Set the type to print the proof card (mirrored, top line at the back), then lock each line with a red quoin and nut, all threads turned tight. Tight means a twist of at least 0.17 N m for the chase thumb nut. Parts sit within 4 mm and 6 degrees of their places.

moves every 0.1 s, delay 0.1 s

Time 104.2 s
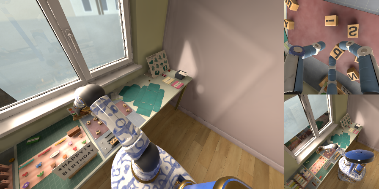C544 R420681367538590521420543459035t500476646i522515648m478515647e447571318 E454544

R518500479499554500500i497498498m503498499
R518500478499556500500
R518500478499557500500i497498499m503497499
R518500478499557500500i497498499
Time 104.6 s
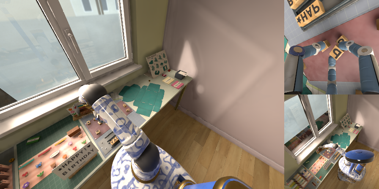C544 R427681357542590489413543525034t500476646i521513646m478514647e449573321 E454544

R518500478499557500500m504498498
R517499479499557500500
R517499479499557500500
R517500479500558500500i496499499m504499499
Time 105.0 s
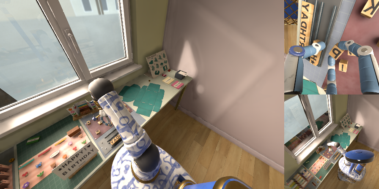C544 R433680347519590461462543582033t500476646i522512646m479512647e457567324 E454544

R517500480500557501500
R516500481499554501500
R515501483499548500500
R511502488500535500500
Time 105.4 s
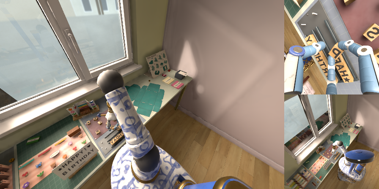C544 R439681338483590460535543583033t500476646i522512646m479512647e469556321 E454544

R507503493500522500500i495499500m505500499
R503503497500510500500
R501502499500503500500i495499499
hold
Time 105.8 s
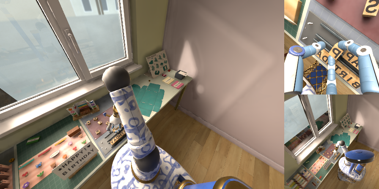C544 R442682334469590469564543564033t500476646i522512647m479512647e475552319 E454544

hold
Ri495499498
hold
hold
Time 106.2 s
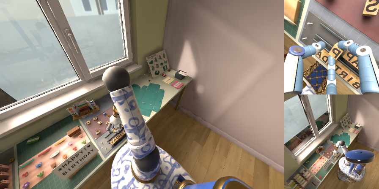C544 R442682334469590469564543564033t500476646i521512647m479512647e475552319 E454544

R500501501500501500500
R499503501i495500498m506499498
R499505500500501500500
R500507500500501500500
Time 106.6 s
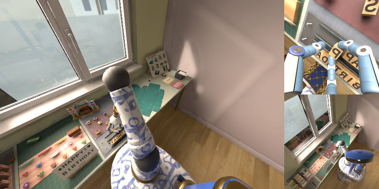C544 R442683335469590470564543563033t500476646i521512647m479512647e475553319 E454544

R502508501i494500498
R502509502
R502508503
R502507503
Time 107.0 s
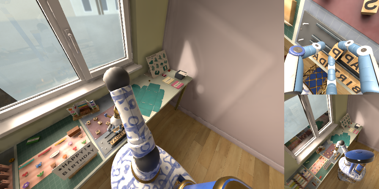C544 R442686335469590470565543562033t500476646i521512647m479512647e474555322 E454544

R502505502m506499498
Rt500497500i497501498m503501498
Rt500495500i500503498m500503498
R500500500t500495500i501503499
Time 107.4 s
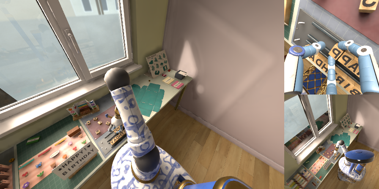C544 R443688336469590470565543562033t500475646i521512646m479512647e474557324 E454544

Rm499503499
Ri501502500
Ri501501500m499501500
Ri502500501m498500501
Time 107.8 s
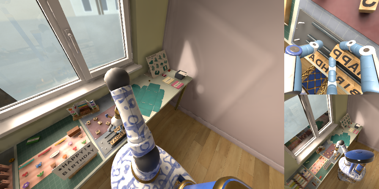C544 R443689336469590470565543562040t500471646i523515645m477515645e474557324 E454544

Ri502499501m498499501
R500499500i502499501m498499501
R500496500
R500491500
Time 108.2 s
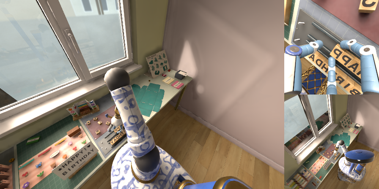C544 R443688336469590470565543562043t500471646i525515646m475515646e474557324 E454544

R501487501
R501486505
R503490519
R504495534500501500500
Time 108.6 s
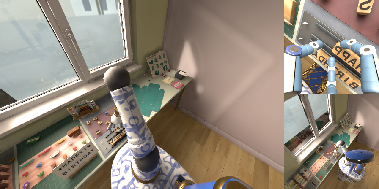C544 R443683338469590470565543563043t500471646i525515647m475515646e475554321 E454544

R506498549
R508499560500502500500
R509500565500502500500
R509500566500502500500
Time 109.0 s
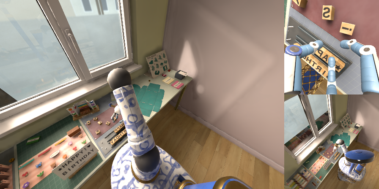C544 R447682360468590470566544561043t500471646i525515647m475515646e475559328 E454544

R509500567
R508500566501502500500
R508501561
R507501554501502501500
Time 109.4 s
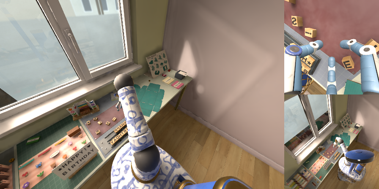C544 R451682388468590470568543559043t500471646i525515647m475515646e476573341 E454544

R505502539
R502503523
R500504510
R500504503
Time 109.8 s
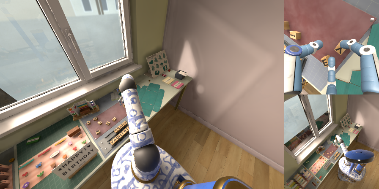C544 R453683403467590471568544559043t500471646i525515647m475515646e479586349 E454544

hold
hold
R499500500
hold
R500500500
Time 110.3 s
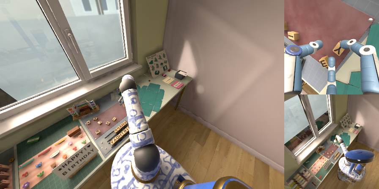C544 R453684403467590471568544559043t500471646i525515647m475515646e479587350 E454544

hold
R500500500
R500502500
R500504500
R500507500
R500509500
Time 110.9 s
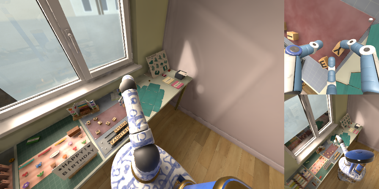C544 R453685403467590472568544559043t500471646i525515647m475515646e479588350 E454544

R500510500
R500509500t500502500i498499500m502499500
R500505500t500505500i496498500m504498500
R500502499i496498500
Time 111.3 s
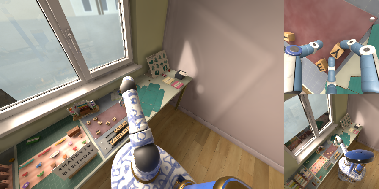C544 R453689403467590471568544559042t500471646i525514647m475515646e479590351 E454544

Rt500501500i499500500m500499500
R500500500t500507497i490494496m509494496
Rt500515494i481489490m519489491
Rt500520491i474485485m526486486
